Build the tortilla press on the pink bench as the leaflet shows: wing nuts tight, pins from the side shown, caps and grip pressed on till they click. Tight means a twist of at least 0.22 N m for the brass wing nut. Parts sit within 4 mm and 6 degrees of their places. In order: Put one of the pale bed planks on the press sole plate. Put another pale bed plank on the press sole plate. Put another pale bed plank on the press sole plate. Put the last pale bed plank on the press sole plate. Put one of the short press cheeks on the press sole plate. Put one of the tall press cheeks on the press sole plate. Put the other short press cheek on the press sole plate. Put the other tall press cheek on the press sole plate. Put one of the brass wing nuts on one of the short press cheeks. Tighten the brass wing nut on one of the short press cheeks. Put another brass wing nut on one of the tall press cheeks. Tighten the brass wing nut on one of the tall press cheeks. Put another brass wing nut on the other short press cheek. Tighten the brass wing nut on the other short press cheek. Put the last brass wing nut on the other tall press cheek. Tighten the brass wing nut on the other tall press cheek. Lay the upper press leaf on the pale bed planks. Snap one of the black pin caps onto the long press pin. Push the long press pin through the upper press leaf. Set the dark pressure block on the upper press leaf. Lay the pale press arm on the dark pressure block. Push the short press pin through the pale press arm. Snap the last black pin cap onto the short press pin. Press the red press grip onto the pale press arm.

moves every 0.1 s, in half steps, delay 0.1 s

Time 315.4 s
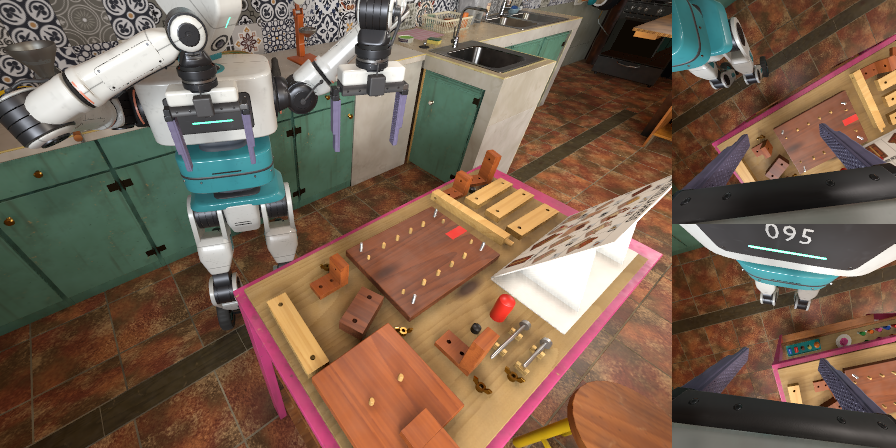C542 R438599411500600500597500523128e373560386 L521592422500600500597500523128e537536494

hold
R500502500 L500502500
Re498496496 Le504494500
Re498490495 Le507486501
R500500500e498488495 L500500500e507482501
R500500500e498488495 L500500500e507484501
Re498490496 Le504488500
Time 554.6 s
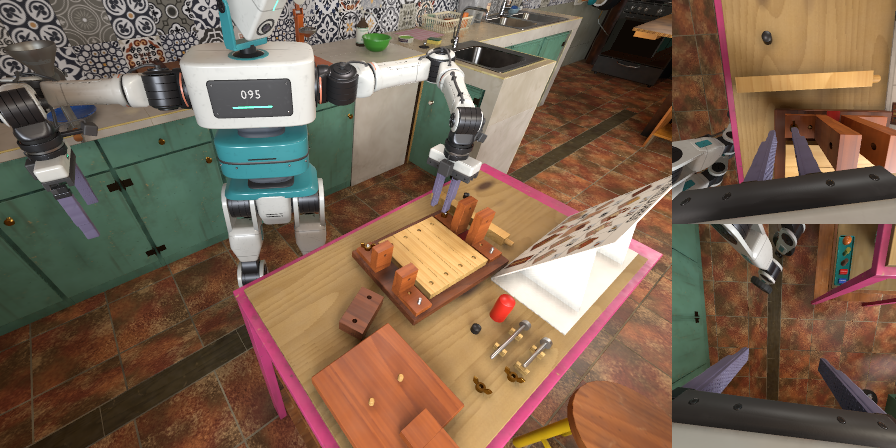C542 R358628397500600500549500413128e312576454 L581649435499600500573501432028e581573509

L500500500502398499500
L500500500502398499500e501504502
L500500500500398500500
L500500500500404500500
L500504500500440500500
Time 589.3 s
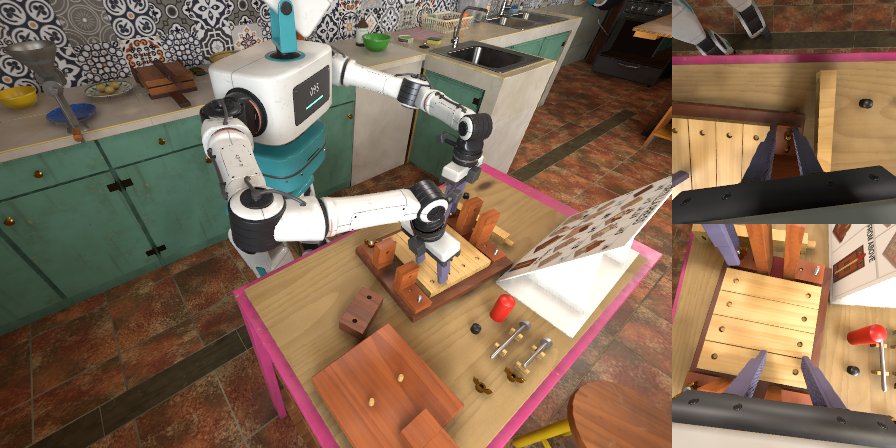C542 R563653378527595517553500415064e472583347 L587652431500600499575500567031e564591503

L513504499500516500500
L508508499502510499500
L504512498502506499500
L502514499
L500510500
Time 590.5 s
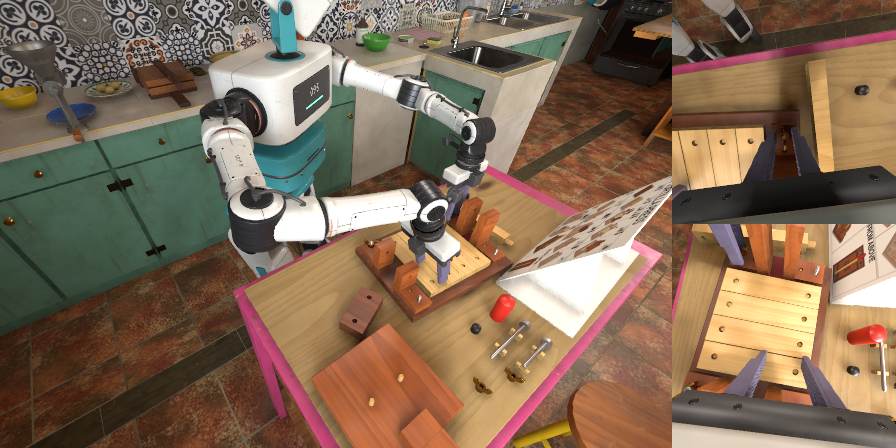C542 R563653378527595517553500415064e472583347 L589655431500600500582500558017e564591502

hold
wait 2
L501502497500510500500
L501502497500524500500e502492499
L501502497500536500500
R497516497 L502500499500542500500
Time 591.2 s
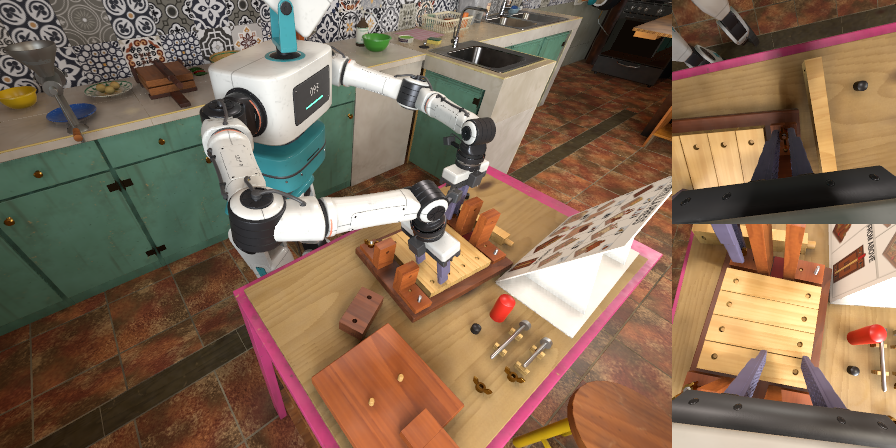C542 R563653378527595517553500415064e472583347 L589655431500600500588500548015e564590502

L500500500500546500500
L502500499500546500500
L502500499500544500500
L502502499502546499500
L502502499502548499500
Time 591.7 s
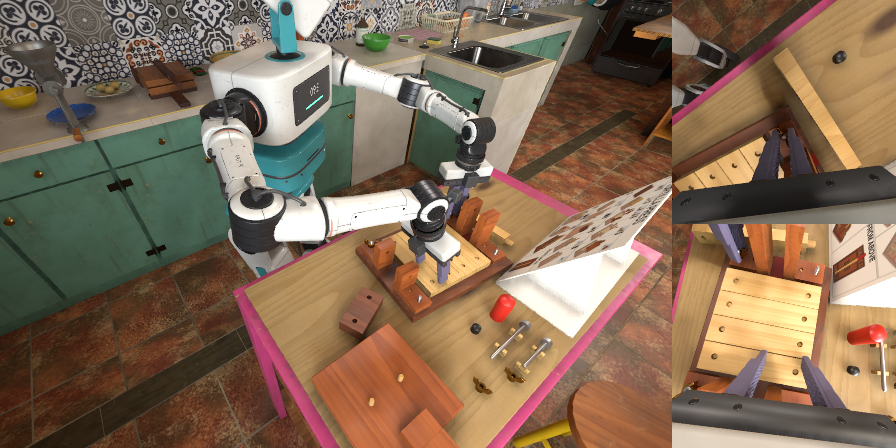C542 R563653378527595517553500415064e472583347 L589655431500600499599500512015e564590502

L502502499500546500500
L502502499500536500500
R502502499500500500500 L502502499500496500500
hold
hold
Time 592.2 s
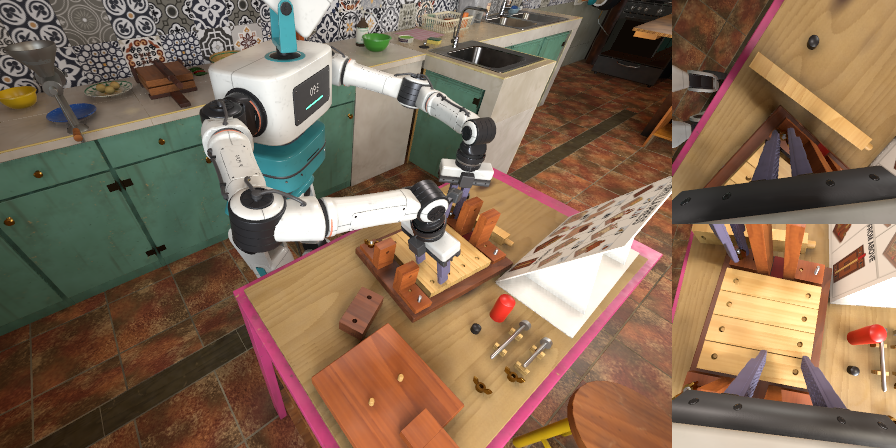C542 R563653378527595517553500415064e472583347 L589655431500600500599500486015e564590502

hold
hold
L502502499500500500515
hold
hold
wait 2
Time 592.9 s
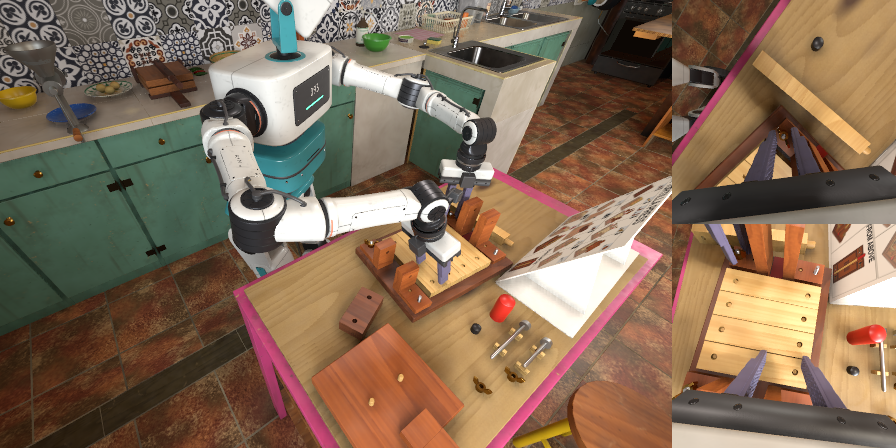C542 R563653378527595517553500415064e473583347 L590655431500600500599500488030e564590502

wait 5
L498500501
hold
hold
hold
R500482500 L501480502500500500534
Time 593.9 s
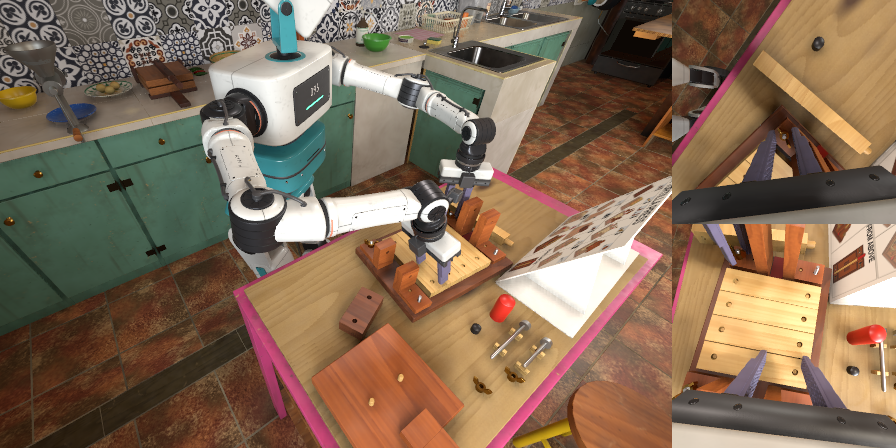C542 R563653378527595517553500415064e473583347 L589655431500600500599500488030e564590502

R500462500500498500468 L500458500
R500450500496486500500 L500440500
R496452502490472498500 L496434500500502500500
R490454507486456498500 L477434503498518505500
R479456512479442498500 L450440507493536510500
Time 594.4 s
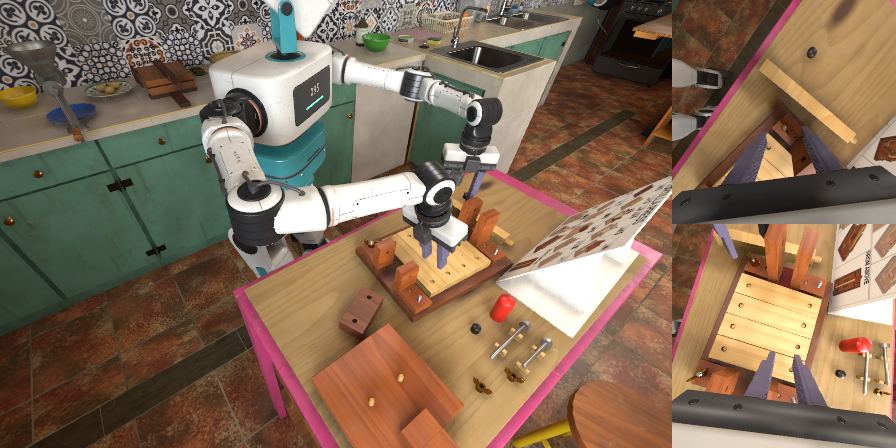C542 R562643378526595516565495424032e473579347 L588641431500600499599500486064e565585502

R470464520479434496500 L425464503489550514500e510496533
R463472525479430498500 L409488492487558515500
R457484526480430500500 L423500460484560514500
R454492529482432499500e493484499 L449502429482560514500
R454498529483432501500 L481506412480560513500
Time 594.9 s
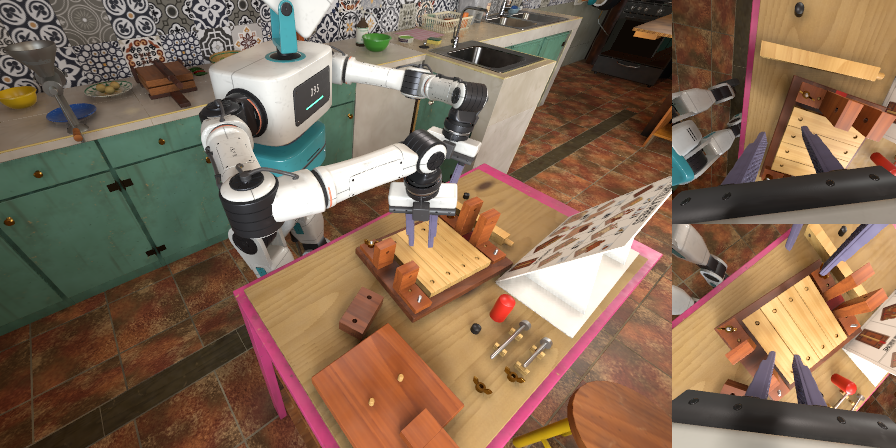C542 R553635385519598512597484481032e472575346 L569634426485598491579506439064e566585506

R454500529486432502500 L505510412479556512500
R455502531486432502500 L512532438483540506500
R453504532486432502500 L508558468488524503500
R454504534486430504500 L506558489494510501500
R455504531489430505500 L504544498e500516504
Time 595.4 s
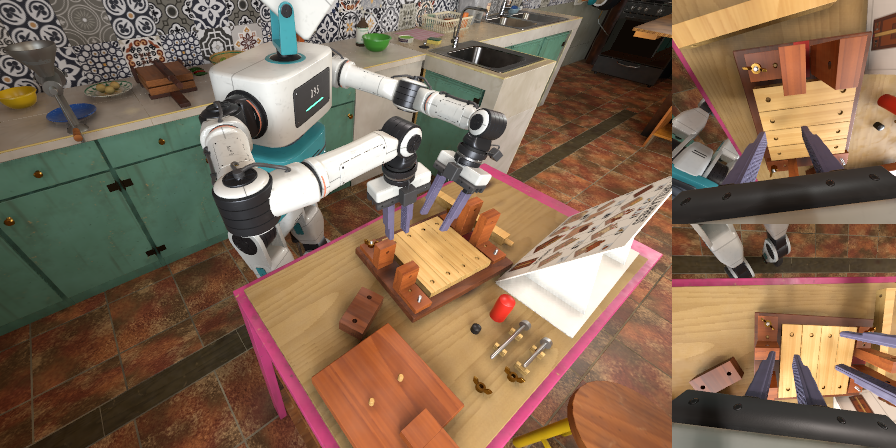C542 R540635393512599507588486546032e470573346 L569643410472595486549501413064e558587489

R454508529489430505500 L502536499
R454514529489430505500 L500534500
R467528524492430506500 L500528500
R480542513492432508500 L502518499
R487544506494440507500 L502512499
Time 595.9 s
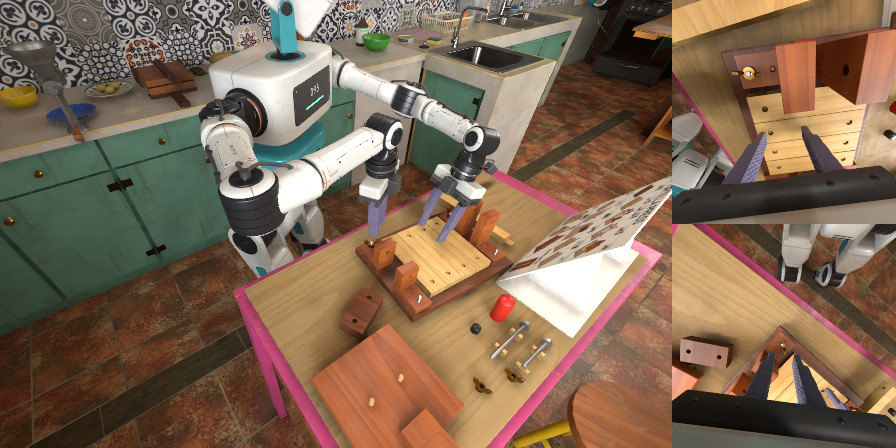C542 R529640400504600502540496592032e472574346 L569652410473595485549500413064e558592489

R494538501495450504500 L500510500
R497528499497466503500 L500510500
R500518500499482503500 L500512500
R502512499501492502500
hold
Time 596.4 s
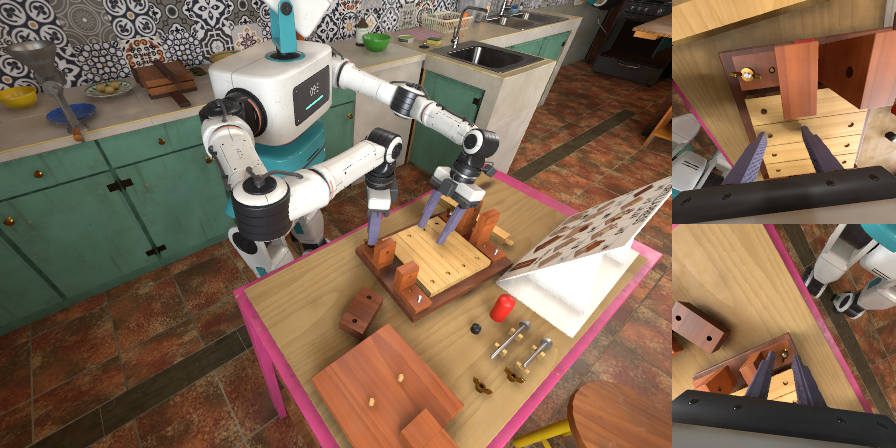C542 R528648401500600500506500600032e475578347 L569653410473595485549500413063e557592489

hold
R502500499
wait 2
R500504500500506500500e500496500
R500510500500512500500e500498500
R502512499500514500500
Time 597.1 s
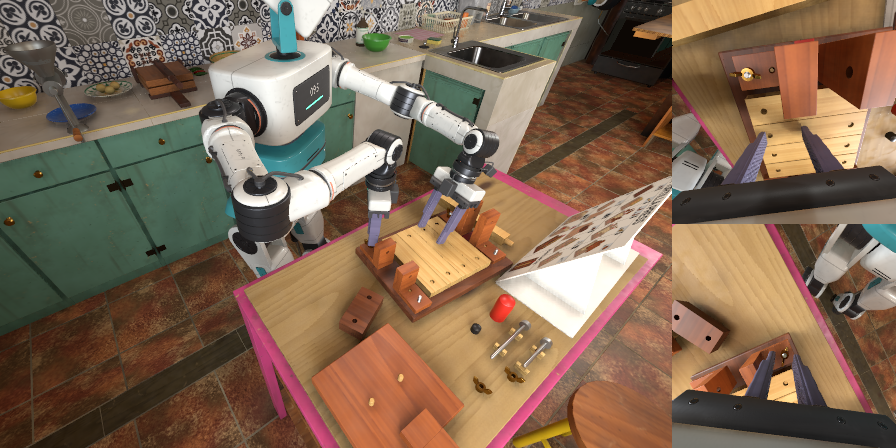C542 R528649401500600500507500600032e475578347 L569653410473595485549500413063e557592489

R501514497500512500500
R499514498
R500516500500502500500
R500516500
R502516499
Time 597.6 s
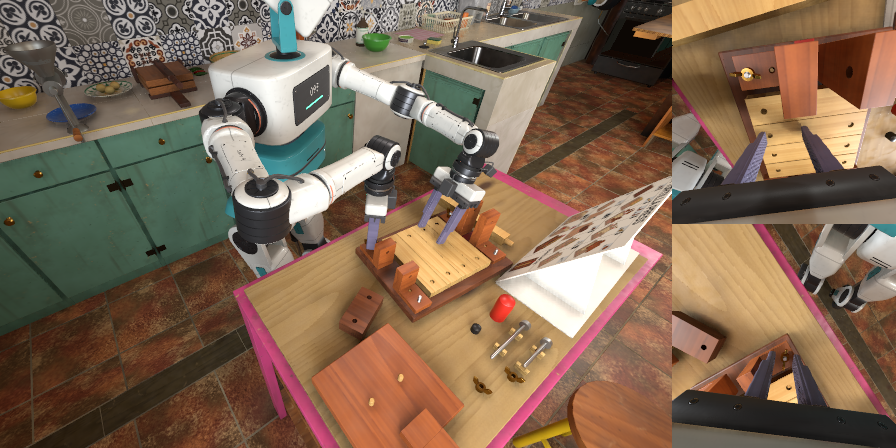C542 R527653401500600500516500599032e475579348 L569653410473595485549500413063e557592489

R502510499
hold
hold
R500500500500500500468
hold
hold
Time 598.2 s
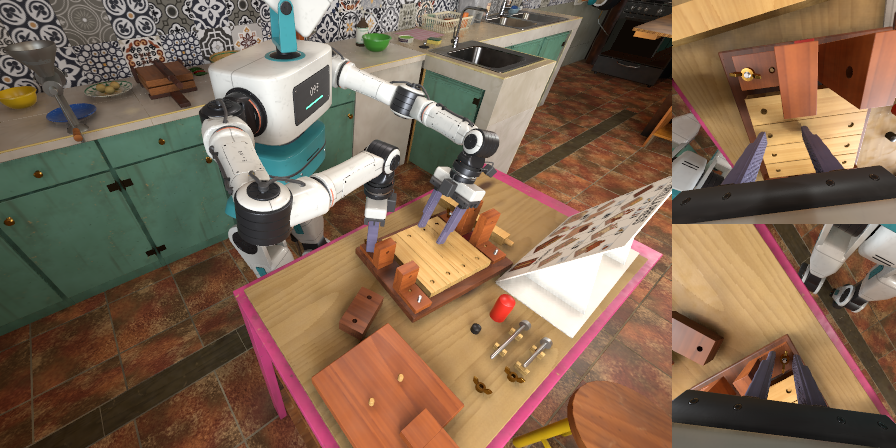C542 R527655401500600500516500599032e475580348 L569653410473595485549500413063e557592489

hold
hold
hold
hold
hold
R501502497500514500500
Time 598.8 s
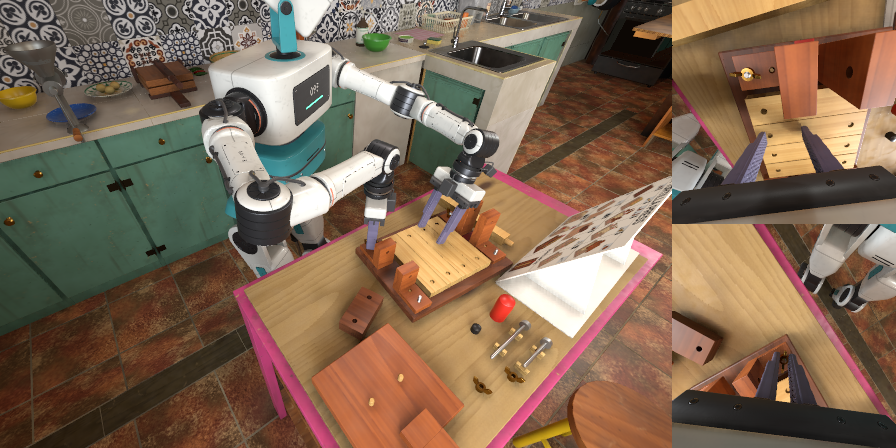C542 R527655401500600500516500599016e475580348 L569653410473595485549500413063e557592489

R501502497500528500500
R501502497500538500500
R501502497500544500500
R501502497500546500500
R501502497500546500500
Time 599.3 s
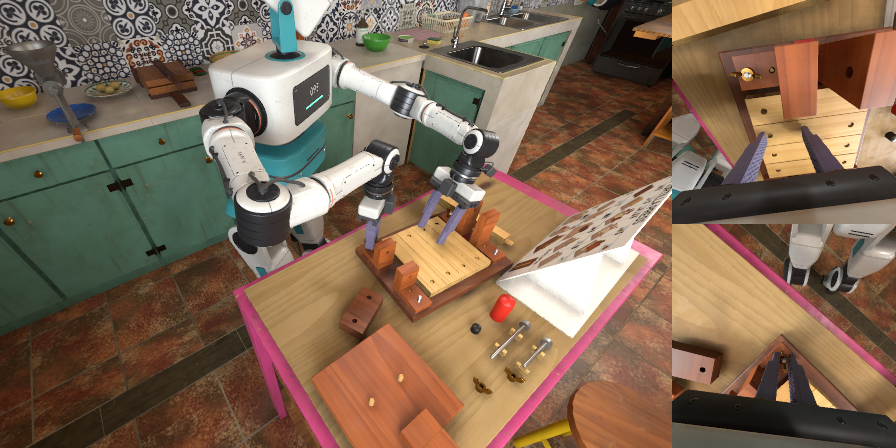C542 R528655401500600500545500589015e475581347 L569653410473595485549500413063e557592489

R501502497501546502500e503492501
R501502497501546502500
R502502499500492500500 L502502499
hold
hold
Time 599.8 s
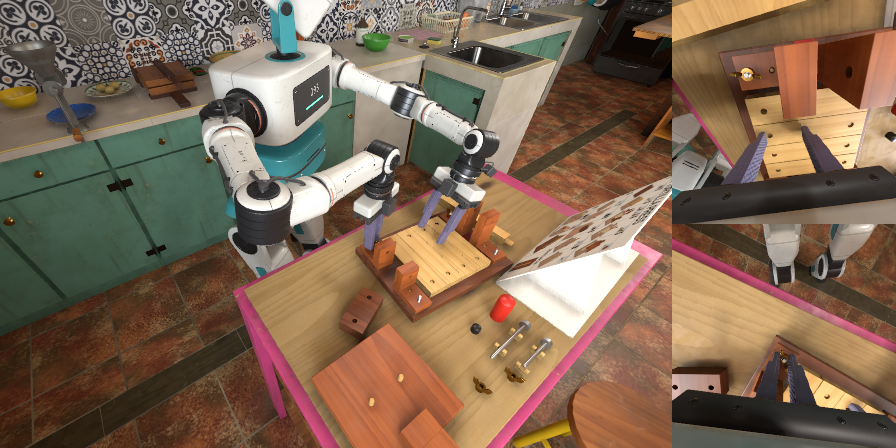C542 R528655401500600500560500580015e475580348 L569653410473595485549500413063e557592489

L500502500
hold
R500500500500498500515
hold
hold
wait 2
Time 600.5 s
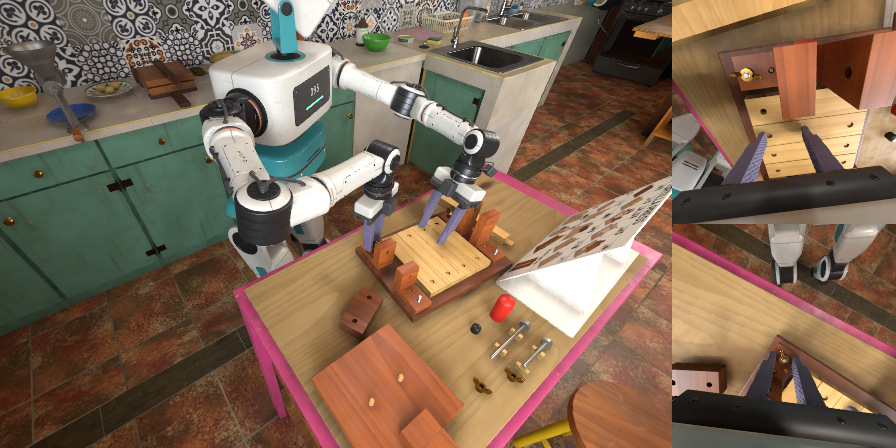C542 R528655401500600500559500581030e475580348 L569653410473595485550500413063e557592489

hold
R500480500500498500504
R500458500
R500440500500500500500
R501430497500504500500
R510434483497524499500
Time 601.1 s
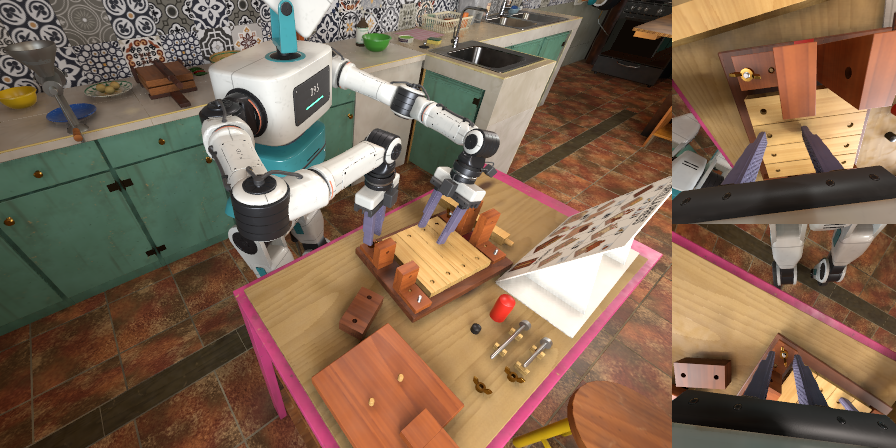C542 R528644401501600500559499581034e474575347 L569653410473595485550500413063e557592489

R520446462497548497500
R529470448496564495500
R534490439497570493500
R537500435497572493500
R538502433497572493500
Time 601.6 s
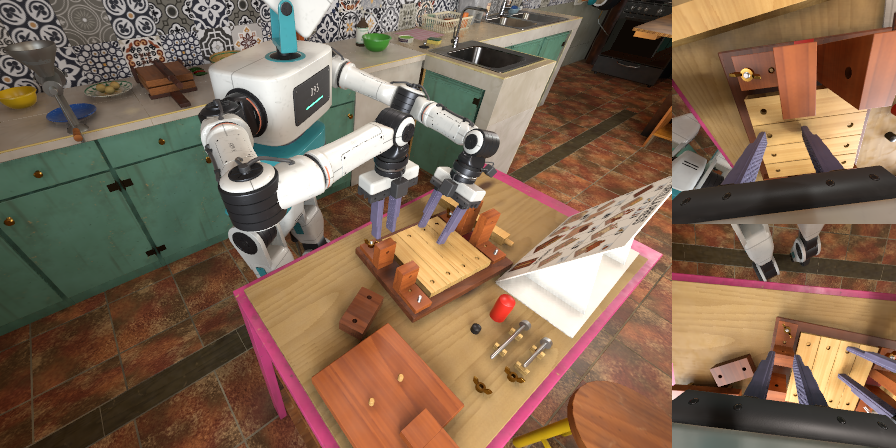C542 R533634390504600497588498547034e472572347 L569653410473595485550500413064e557592489

R538500433496572491500
R536500434497570488500
R536500434499570487500
R536500434499572487500
R539500435500572485500e503498501
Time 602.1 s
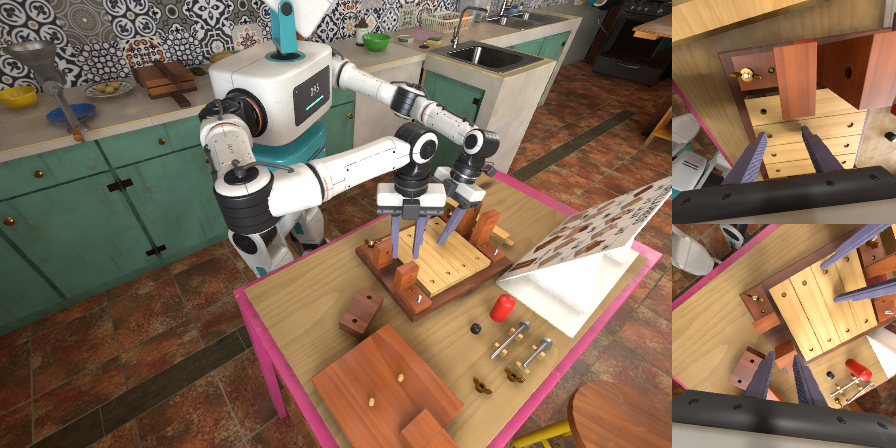C542 R543635372508599491598490480034e471573346 L569653410473595485550500413064e557592489

R539500435500570485500e503498501
R536498434502570484500e505498502
R536500434502570484500
R538500433501570482500
R539500435503570481500
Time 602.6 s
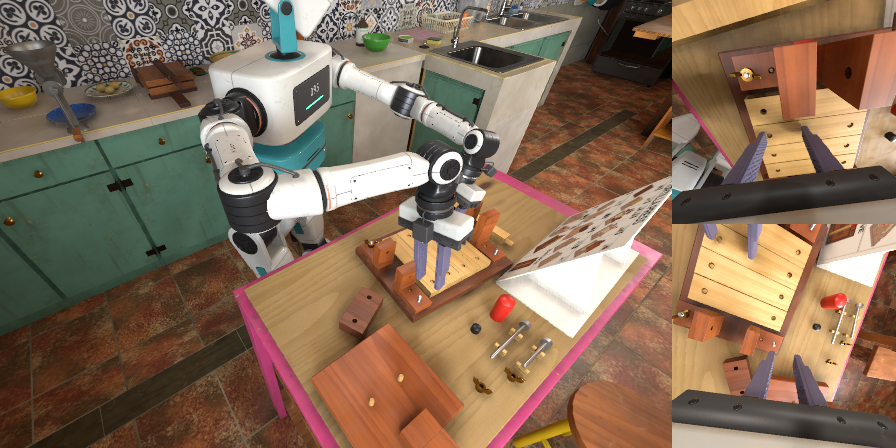C542 R554634353513598485561480423034e472572347 L569653410473595485550500413064e557592489

R537498435504570480500
R536498434504568480500
R537500435504568480500
R539500435505568478500
R539500435505568476500
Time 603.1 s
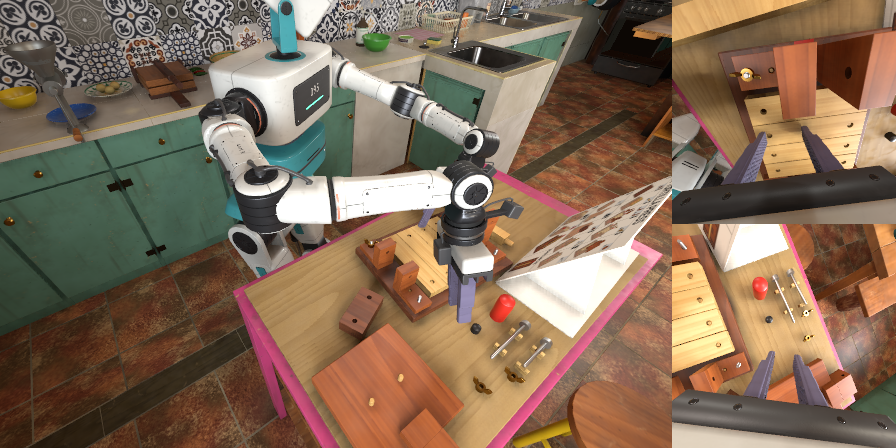C542 R564634335517596479496479402034e477574349 L569653410473595485550500413063e557592489

R536500434506568475500
R537502435507568477500
R535508436507566477500
R527536453506552480500
R517564470504536485500
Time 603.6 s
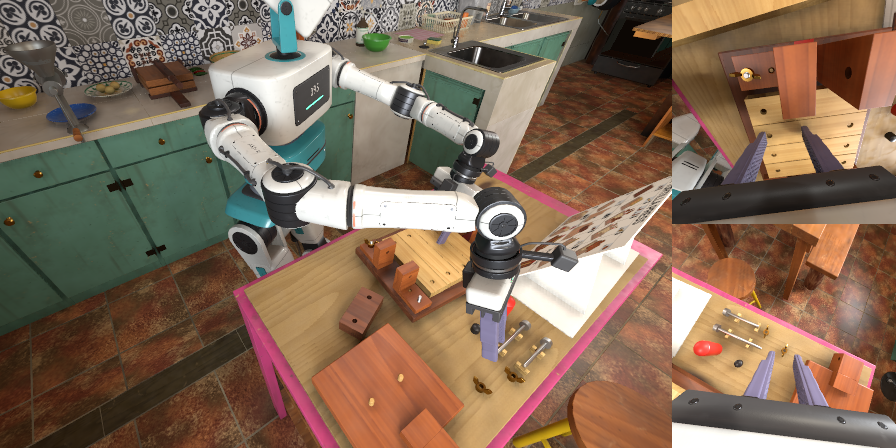C542 R574635317522594473434493425034e486576354 L569653410473595485550500413064e557592489

R510574487500520491500
R505566496
R502548499
R500528500
R500514500
